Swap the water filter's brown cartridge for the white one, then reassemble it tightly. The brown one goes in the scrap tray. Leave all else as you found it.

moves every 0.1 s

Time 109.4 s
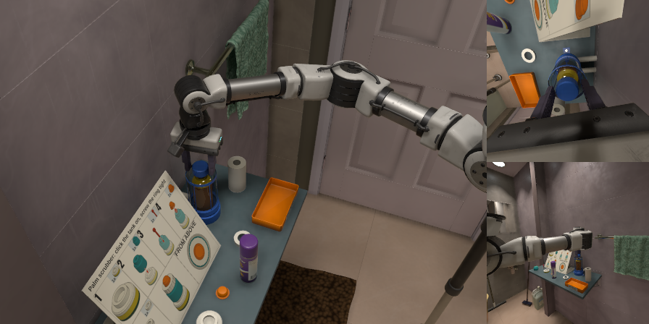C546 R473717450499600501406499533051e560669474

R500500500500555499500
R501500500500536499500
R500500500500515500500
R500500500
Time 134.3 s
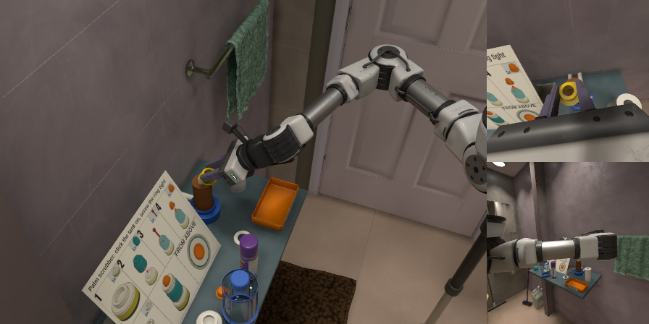C546 R478717445425563522528500596031e587672495

R537522472500507500500
R537526472500508500500
R536527472500508500500
R536530473500508500500
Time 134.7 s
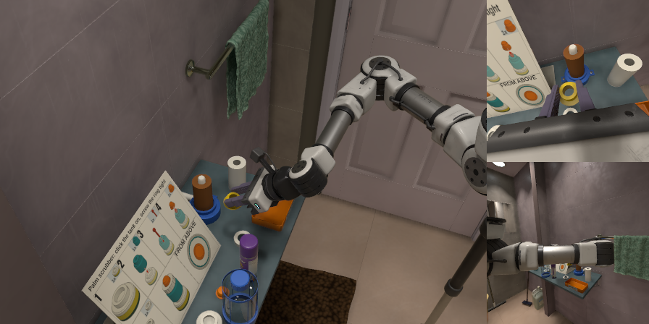C546 R494728434428562529538500593031e584679493

R535532474500508499500
R534534474500508499500e478514485
R532536475500508500500e470497481
R529537478500507500500e465488476
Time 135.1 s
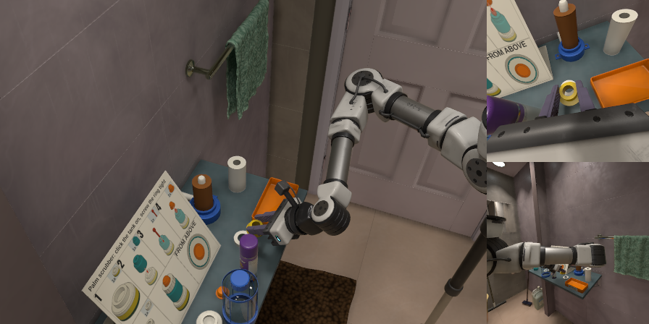C546 R507742424431562537548501588031e575684487

R521538484500507499500e466489476
R513536491500506499500e471492477
R506528497e481495483
R503518499e489495490
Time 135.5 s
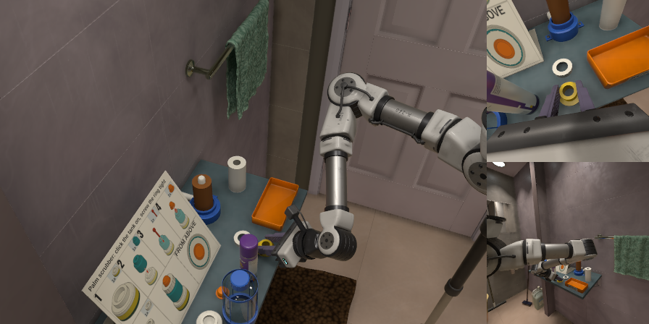C546 R512755421434563542553500585031e564681478

R501508500e495496495
R500503500
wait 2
R500502500
R500501500500500500517
hold
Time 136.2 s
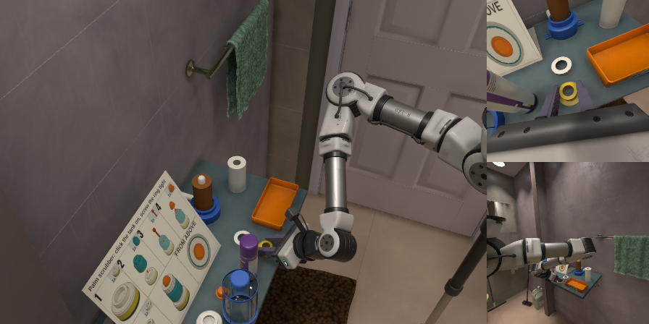C546 R512755421434562542553500585031e563680477

hold
hold
hold
hold
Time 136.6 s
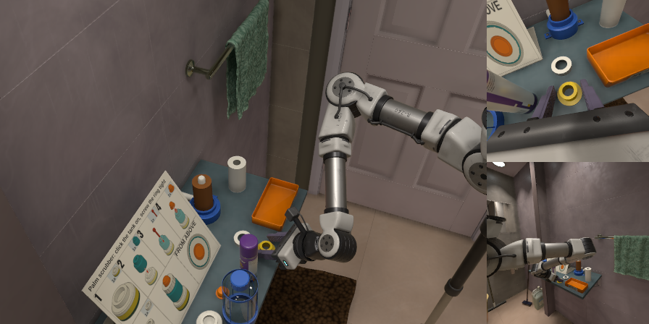C546 R512756421434562542553500585048e563680477

R499497501
R494487505500498500500
R487476510500495500523
R476472520500492500500
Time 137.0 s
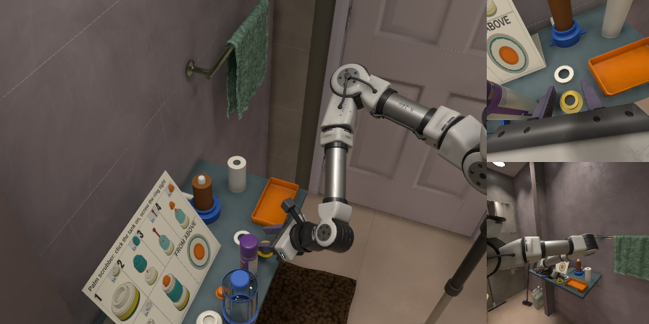C546 R509749423432562539549500587048e565675479

R467474528500490500500
R462476534500489500500e529461520
R461477535499489500500e529465517
R460476534499490500500e525470512
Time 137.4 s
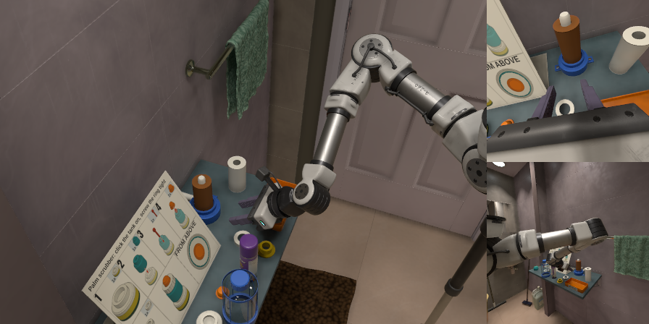C546 R493739437427563528536500593048e576661487

R461478534500490500500e521474508
R459483531500489500500e514481504
R459490527500490500500e506489501
R464500518e495499497
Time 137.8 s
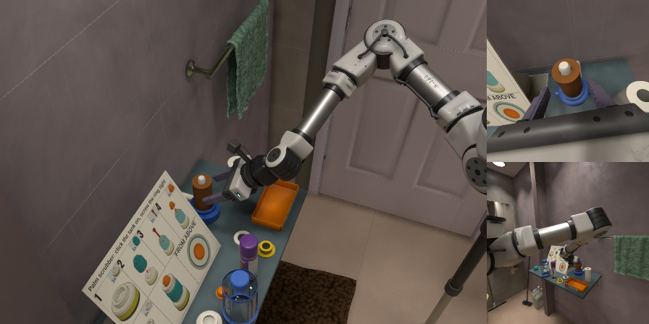C546 R476733449424563518523500597071e581653489

R472507510e489506495
R484507504
R494503501
hold
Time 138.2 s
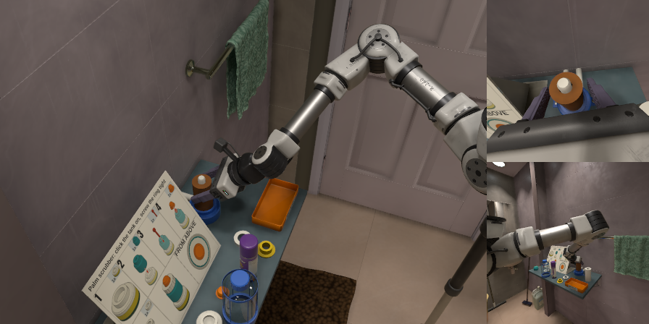C546 R471735450424563518523500597071e578655488

R501500499500499500460
R500500499500499500460
R500500500500500500460
R500501500500500500460
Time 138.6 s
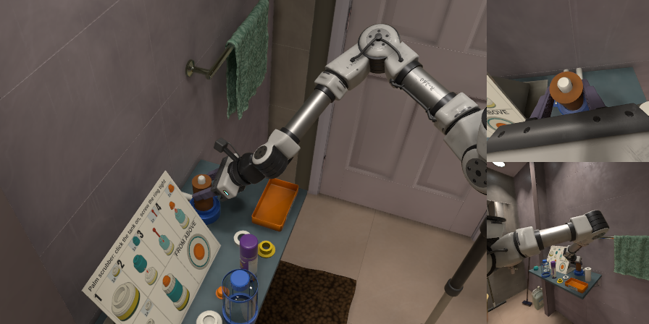C546 R471735450424563518523500597049e578655488

R500500500500500500460
R500500499499500500490
R500500499499500500490
R500500499500500500490
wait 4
R500486499
R500471499
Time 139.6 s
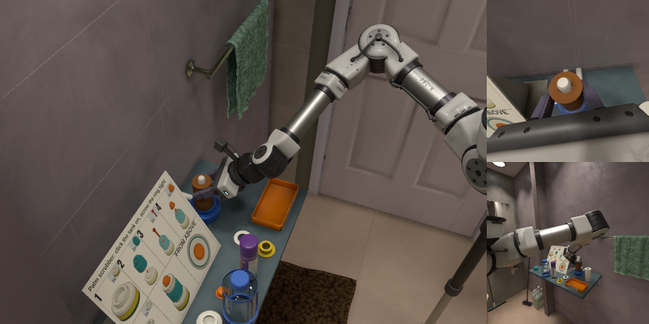C546 R471735450425563518523500597049e578654488

R500455499500500501500e512476501
R501444499e515477502
R501442499e517482504
R501445499e516491506
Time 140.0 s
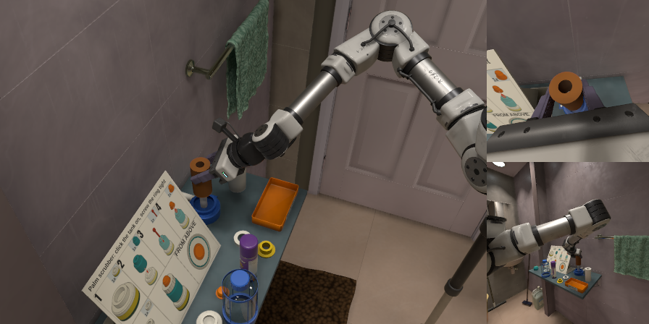C546 R471717450425563518523500597049e583646489

R502450499e513496505
R502456499e511498505
R502471499e507499503
Re502501501
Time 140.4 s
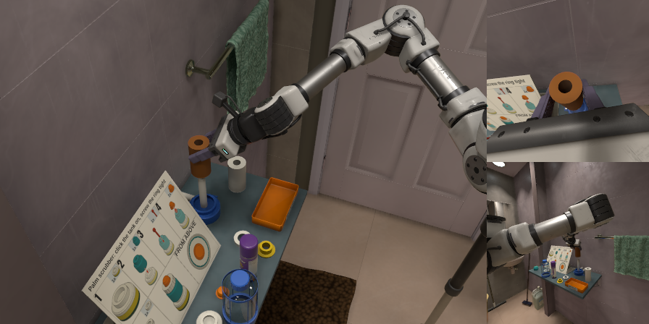C546 R471700450424562518523500597049e588644491

R498507502
hold
hold
R515505499500502500500
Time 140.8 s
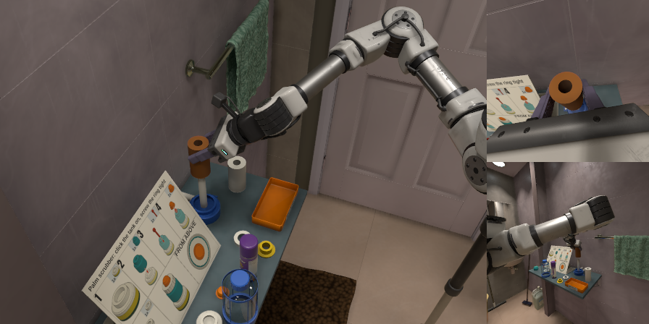C546 R471701450424562518523500597049e588645491

R531510498500504500500e515499507
R545514497500506500500e521499509
R552516497500507500500e524501510
R555519496500507500500e524504510
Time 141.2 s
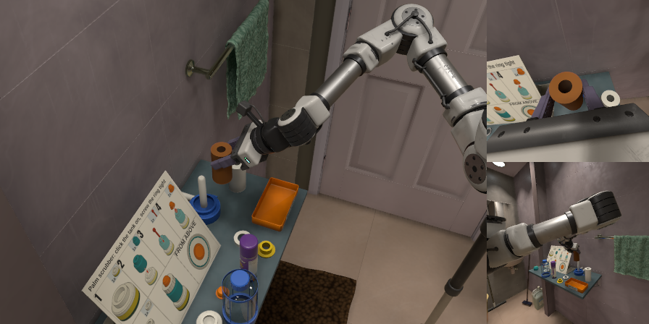C546 R487707449425562523530500595049e595646494

R555521496500507499500e520508509
R551527497500507499500e514514508
R545535497500508500500e506521508
R536545498500508500500e497528506
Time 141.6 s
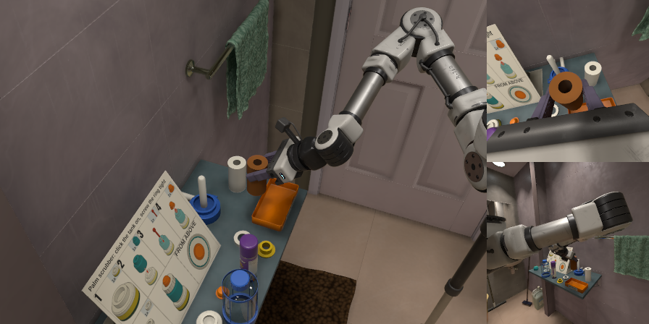C546 R508718448428562531539500592049e602651498

R527550498500507500500e489534503
R517549499500507499500
R509543500500506499500
R503532500
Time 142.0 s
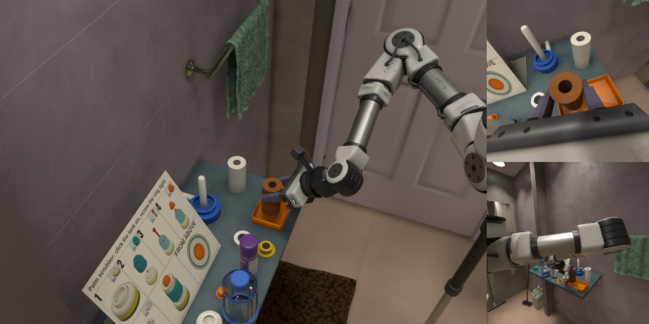C546 R516737448432563537548500588049e597665499

R501520500500501500500
R500509500
hold
hold
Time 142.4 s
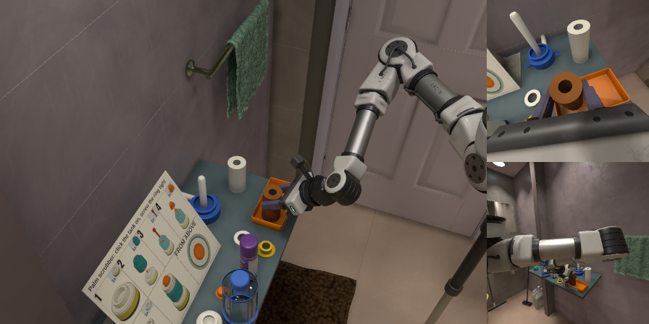C546 R516742448432562538549500587049e596670499

R500500500
hold
hold
hold
R500500500500500500517
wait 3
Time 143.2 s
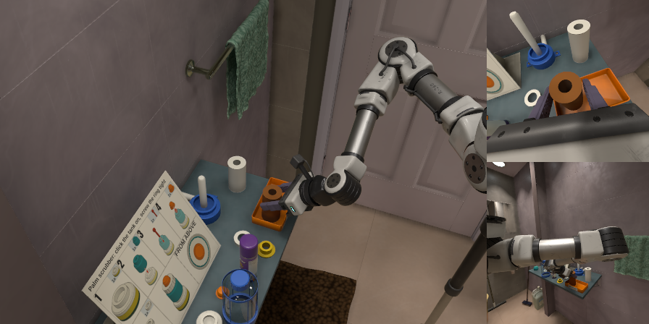C546 R516742448432563538549500587063e596670499

hold
hold
R500499500
R500488500
R499472501500499500505
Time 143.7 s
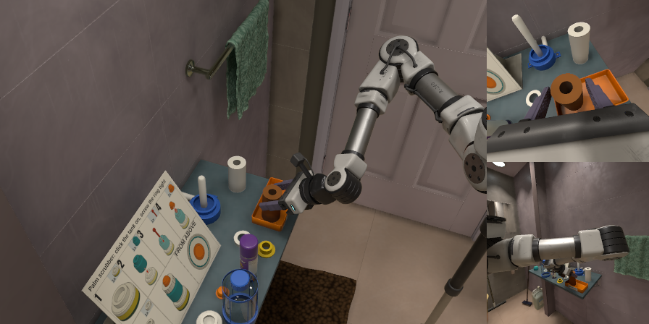C546 R516739448432563538549500587066e596669499

R497456504500497500500e515464501
R495448507500496500500e521457500
R487457518500497500500e525465501
R478476530500497500500e524480502
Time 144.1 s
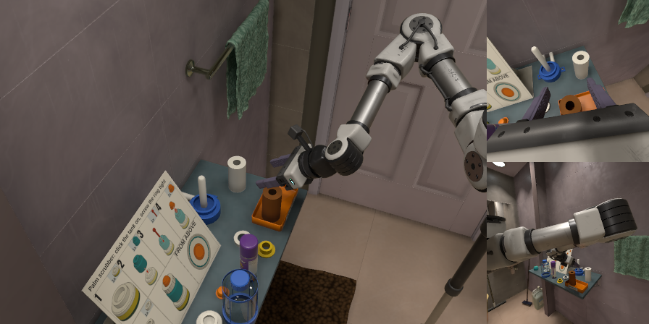C546 R512721453430563535545500589071e604654500

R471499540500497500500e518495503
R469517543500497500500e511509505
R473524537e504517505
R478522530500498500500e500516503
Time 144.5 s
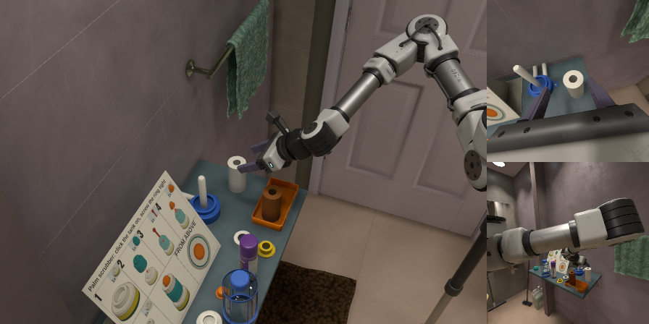C546 R500726469429563532542500591071e609656501

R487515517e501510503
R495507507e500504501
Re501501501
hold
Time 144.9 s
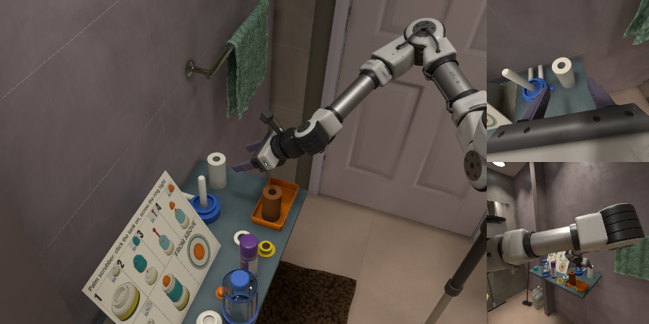C546 R498729472429563532541500591071e608658501

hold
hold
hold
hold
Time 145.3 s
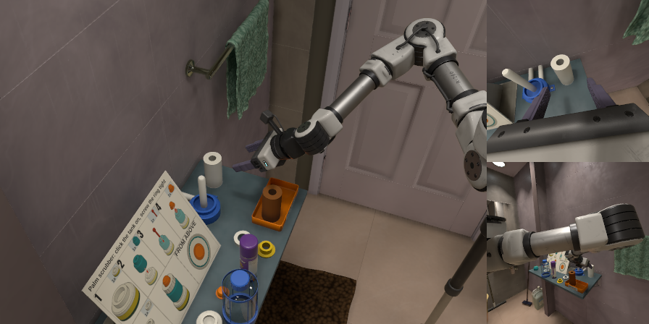C546 R498729472429563532541500591071e608658501

R490506503
R479513506e485511499
R472518508e477514496
R471518509e477514495
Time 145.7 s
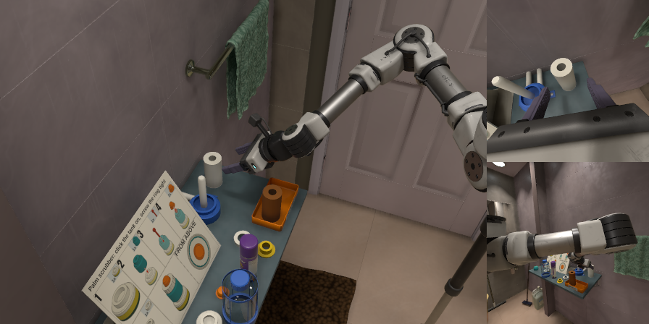C546 R490734474429563532541500591071e603662501

R470518509e478516495
R471517510500500501500e480515495
R474516508
R478514507
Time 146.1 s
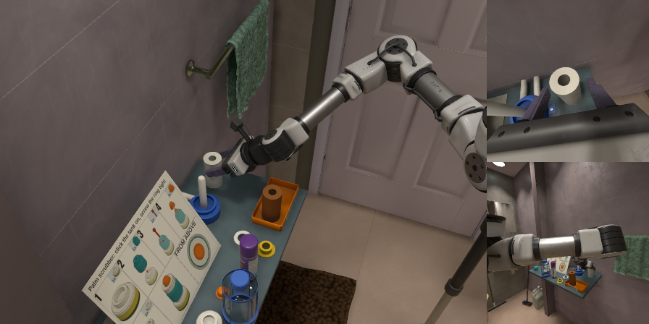C546 R478741478429562532541500591071e594668498

R487508504
R495503501
hold
R500500500500500500460
R500500500500500500460
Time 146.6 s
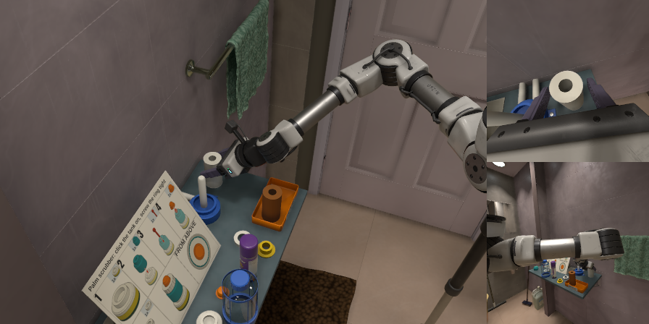C546 R476743478428562532541500591071e592670497

R500500500500500500460
R500499500500500500460
R500500500500500500460
R500500500500500500490
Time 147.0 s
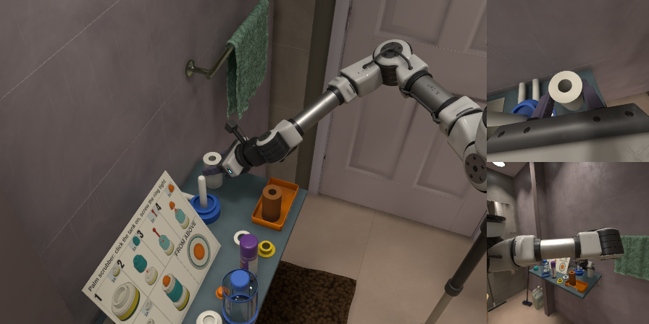C546 R476743478428562532541500591048e592670497

R500500500500500500490
R500500500500500500490
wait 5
R500496500
R500490500
R500478499500498500500e503480500
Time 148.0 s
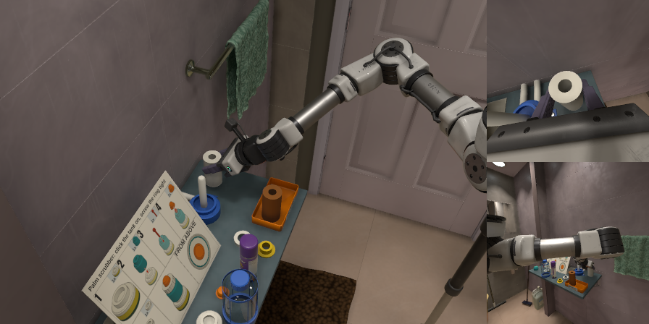C546 R476740478428562532540500591048e592669497

R500466497500497500500e506470500
R499456493500495500500e506464498
R498452488500495500500e505463496
R496452481499495500500e502463493
